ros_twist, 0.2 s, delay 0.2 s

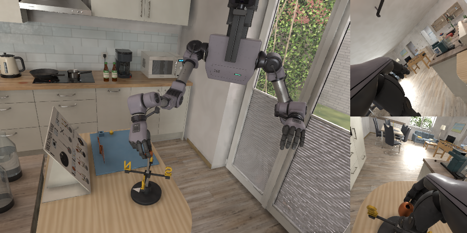R 673 -214 231, -9 34 -93, 97 22 -1, 29, tips 15 24 124, 22 67 125, 5 67 125, -12 43 56, -28 40 50. L 500 313 332, 54 -9 -84, -82 16 -54, 96, tips 15 12 123, 26 -105 124, 5 -106 125, -16 -106 122, -40 -102 103. Base. Camera 1372 87 765, -87 -25 -42, -33 94 11

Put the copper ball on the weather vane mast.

right_twist: {linear: {x: 0.000, y: 0.000, z: -0.125}, angular: {x: 0.00, y: 0.00, z: 0.00}}
right_gripper: {position: 0.013}
right_thumb: {thumb_x: 0.000, thumb_y: 0.000, thumb_z: 0.000}
right_index: {index_x: 0.000, index_y: 0.000, index_z: 0.000}
right_middle: {middle_x: 0.000, middle_y: 0.000, middle_z: 0.000}
right_ring: {ring_x: 0.000, ring_y: 0.000, ring_z: 0.000}
right_little: {little_x: 0.000, little_y: 0.000, little_z: 0.000}
left_twist: {linear: {x: 0.000, y: 0.000, z: 0.000}, angular: {x: 0.00, y: 0.00, z: 0.00}}
left_gripper: {position: 0.096}
left_thumb: {thumb_x: 0.000, thumb_y: 0.000, thumb_z: 0.000}
left_index: {index_x: 0.000, index_y: 0.000, index_z: 0.000}
left_middle: {middle_x: 0.000, middle_y: 0.000, middle_z: 0.000}
left_ring: {ring_x: 0.000, ring_y: 0.000, ring_z: 0.000}
left_little: {little_x: 0.000, little_y: 0.000, little_z: 0.000}
cmd_vel: {linear: {x: 0.000, y: 0.000}, angular: {z: 0.00}}
